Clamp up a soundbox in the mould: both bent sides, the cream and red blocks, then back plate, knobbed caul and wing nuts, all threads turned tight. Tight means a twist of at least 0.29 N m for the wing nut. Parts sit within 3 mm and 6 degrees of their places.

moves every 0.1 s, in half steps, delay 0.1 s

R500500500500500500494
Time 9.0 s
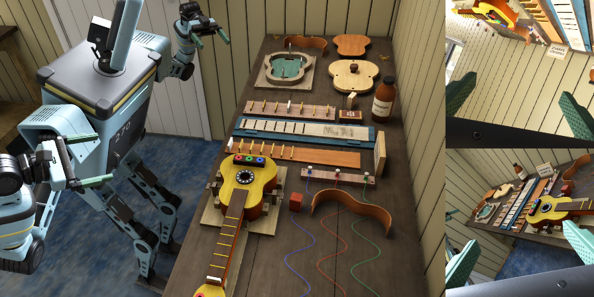C541 R413647415580531552538540417110e343702386 L477661582546532417582520553110e429715641

R526500492504498495500 L508508512495498506500
R567502478513494486494 L520522533485494518500
R597502476515494482500 L528530545478490525500
R605502486511494485494 L530532549476490529500
R605500501507494490500 L530532549479490528500
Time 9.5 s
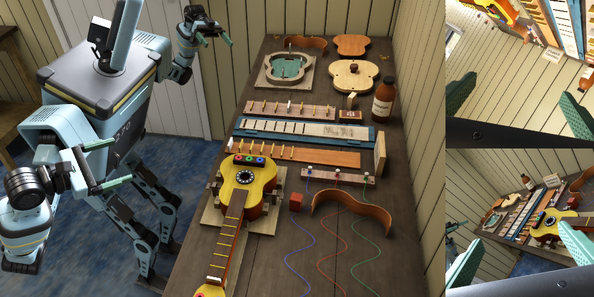C541 R428647411580520557545542421092e346704386 L481666589546528416576537554110e426719639

R603500510503494493494e538470480 L529532548479490528500
R604500518500496496500e547464478 L529532548477488527500
R604500527496498498494e557460480 L530532549477488527500
R601500533493500501500e573462485 L526538549479490528500
R600500537489502504494e589468492 L520548548479490528500
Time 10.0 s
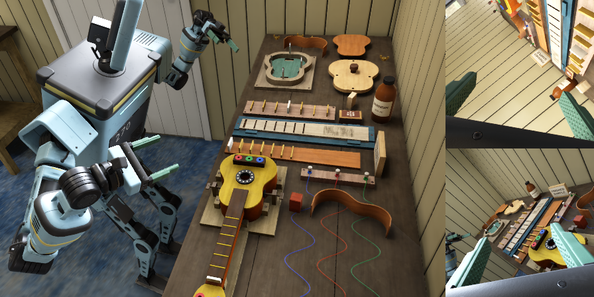C541 R455648416578517561550541424080e357695381 L489674602547522415558565549110e421724636

R599504538484506506500e597472498 L514556546477488527500
R599506538479508508495 L512560545477488527500
R594512530478514510500 L512560545479488528500
R588514518475518511497 L512558545479488526500
R578518502473522512500 L512558545478488525500
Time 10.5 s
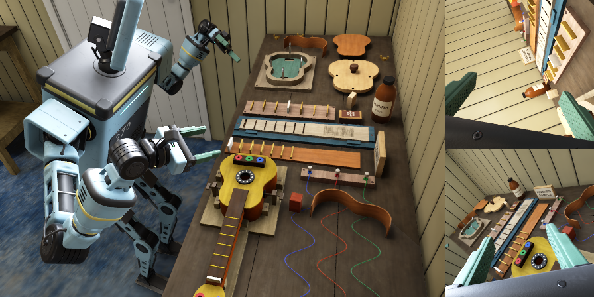C541 R482650425580532551542530415066e382687381 L493690614551517416534586537110e413728632

R566518486473526512497 L511560544477488527500
R552518469476530509500 L506564540479488528500
R542518455479530508496 L499572537479488528500
R532518444481530509500 L493576534478488525500
R523516434481532507496 L491576533478486525500e477516478
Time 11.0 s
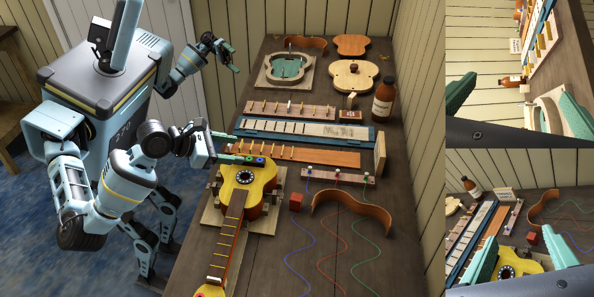C541 R497656419584549522518513402059e395679384 L494708625556512418507598520110e407731630

R516512426482534505500 L491578533479486528500e480514480
R508512420485534504495 L492576532479488528500
R501508415486534502500 L489578530478488525500
R495510410486534502500 L484580526478486525500
R488524424492526507500 L478584521479486526500
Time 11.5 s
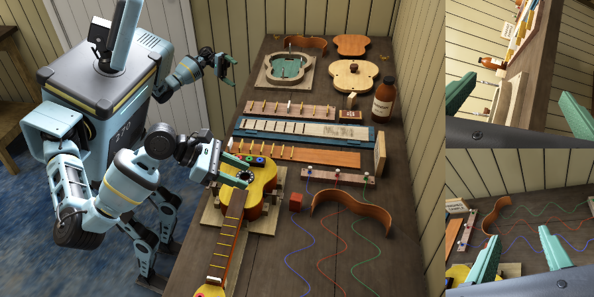C541 R499659398584553488487498401050e395675384 L491729633563509423482598497110e402734625

R478550451502514516500 L475586517479486526500
R475566469506508520500 L474586514479486528500e480510480
R473570472507504523500 L474586514479486528500e485510480
R473570472509504524500 L471586511479486526500e484508482
R472572474509504524500 L468588507481486527500e481506483
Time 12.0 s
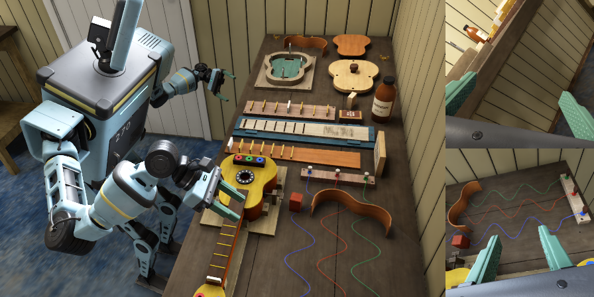C541 R493674385572567480477497403050e390677382 L484752637570511429461588474110e396736620

R480552482506504516500 L464590501480486528500e481506483
R491524491503502508500 L460590495480486528500e480508480
L459590493480486528500e483508479
L459590493479486528500
L456590486480486528500
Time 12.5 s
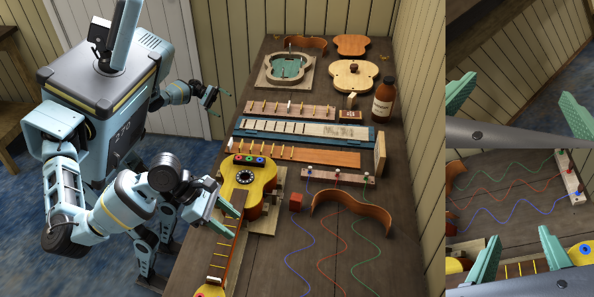C541 R490682382565574482475498403050e388679381 L474776636575517436445569453110e391738615

L453590479482488529500
R500500500 L451592471482488529500
L450590469482488529500
L448590463482488529500e493510473
L450588460484490530500e496512474
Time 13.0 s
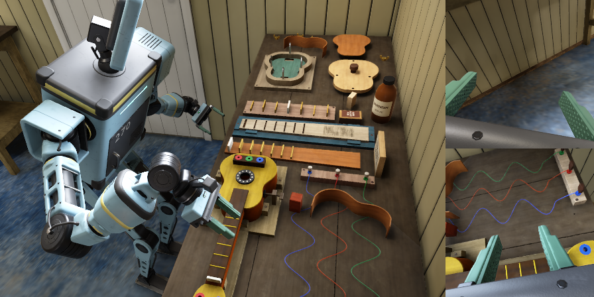C541 R490682382565574482475498403050e388679381 L461800629576526441436543436110e387740610

L451586454484490530500e496510474
L451582449486492531500
L452580441486494531500
L452578441487494529500
L452578436489496530500
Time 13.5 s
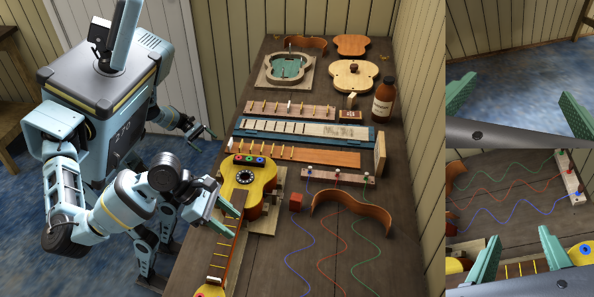C541 R490682382565574482475498403050e388679381 L448822615572538442433514427110e386742604

L454574431492498532500
L459570426493500530500
L459570422494502528500
L463568422496504529500
L467566419500508529500
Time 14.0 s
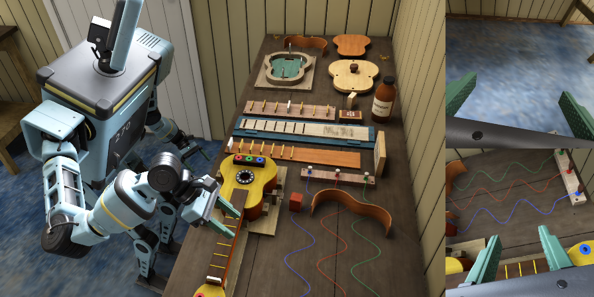C541 R490682382565574482475498403050e388679381 L436842595560552438433490427110e388745598

L475562414503512528500e525512465
L481562410505516527500e532514464
L497560415512520523500
L509556423516524518500
L527548431519526511500
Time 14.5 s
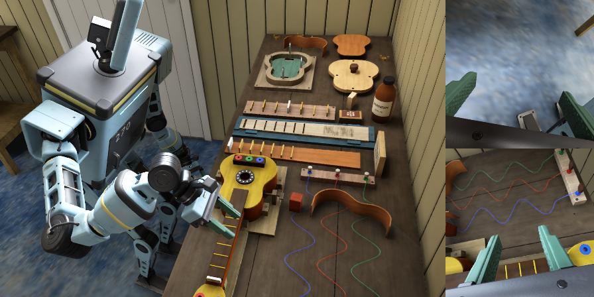C541 R490682382565574482475498403050e388679381 L432858571537567435427478436110e396748590

L541542444522528505500
L558530460524528500500
L573518474526526492500
L583512481525524487500
L586510484525522487500
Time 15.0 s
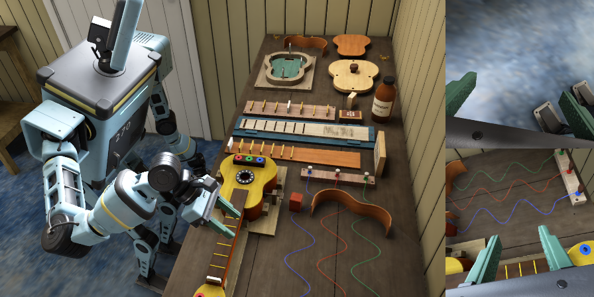C541 R490682382565574482475498403050e388679381 L447866559522580444413490452110e409750583

L566506490518516490500
L528502495509508495500
hold
L498500499
hold
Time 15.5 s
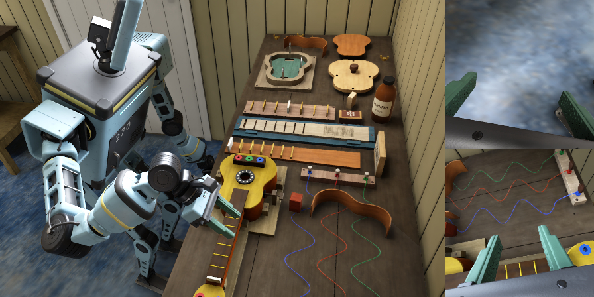C541 R490682382565574482475498403050e388679381 L457867557522584451408500461110e417749581

hold
B503502505
B509506517
B518513534
B526519549
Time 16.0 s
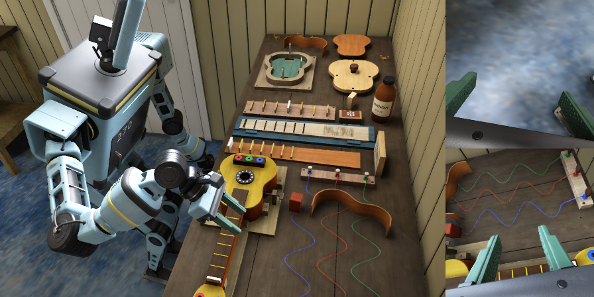C541 R496682387566574484478498402050e392679382 L459867560524584451409501458110e418749582

B532524560
B536527567
B537528569
B535527565
B530523558
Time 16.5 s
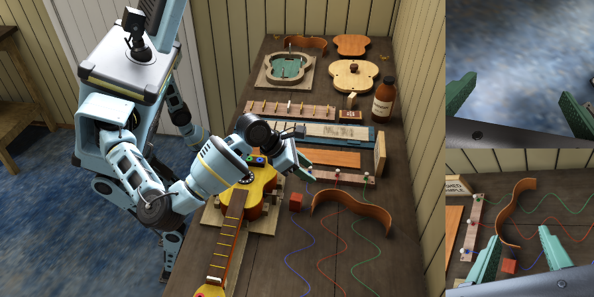C541 R547683427567574499501498400050e443679397 L470868587534584458422500438110e424749598

B524518547
B516512532
B508506514
hold
hold
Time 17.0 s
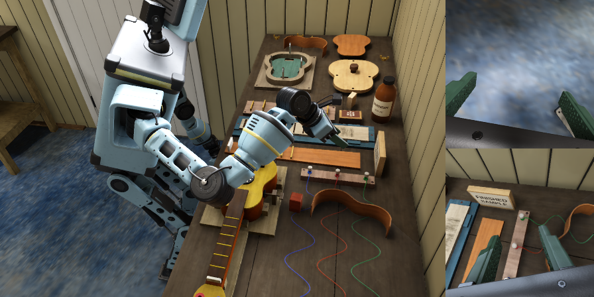C541 R570683454567574507514498401050e475679413 L472868602539584462430500428110e426749609

hold
hold
hold
hold
hold
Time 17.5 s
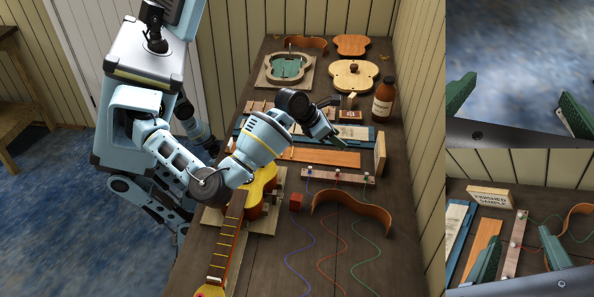C541 R569682453567574508514498401050e475679413 L472867602539584462430500429110e426749609

R489534480500502511491
R480568462500504524481
R478584457500504529500
R481584460498504528497
R486582472498504519500
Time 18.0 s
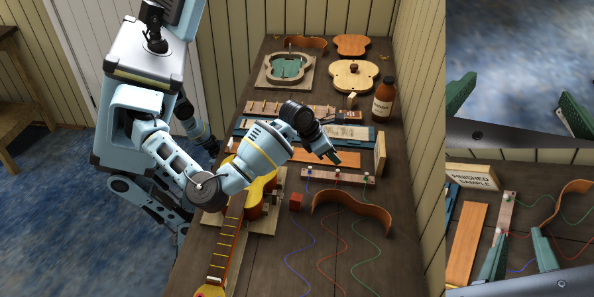C541 R565696445554584506511500401028e472681411 L472867602539584462430500429110e426749609

R490578482
R495576491
R498570495
R500544500
hold
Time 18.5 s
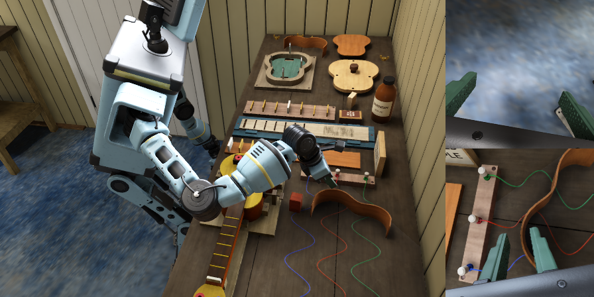C541 R563716442549587504510499401028e468687409 L472867602539584462430500429110e426749609

hold
hold
R497530501499502502500
R493556501498502504500
R495556502
R497534501
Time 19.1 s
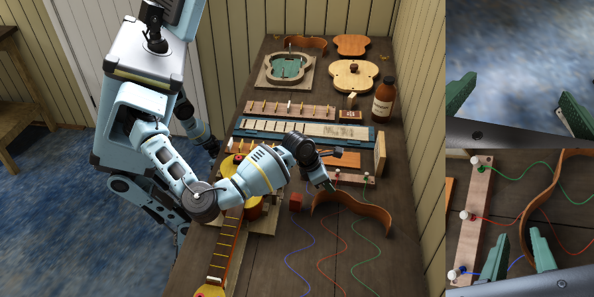C541 R562723442548588504509499400028e467689409 L472868602539584462430500428110e426749609

R500516500
hold
R500500500
R500500500500500500472
hold
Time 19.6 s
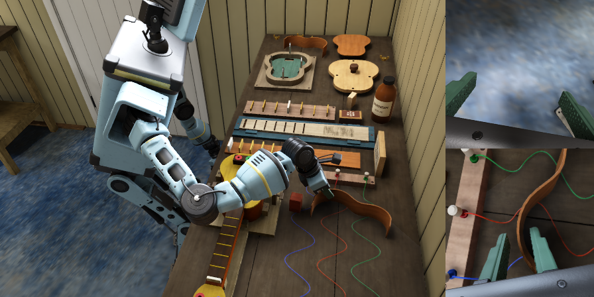C541 R562727442548588503509499400028e466691409 L472867602539584462430500429110e426749609

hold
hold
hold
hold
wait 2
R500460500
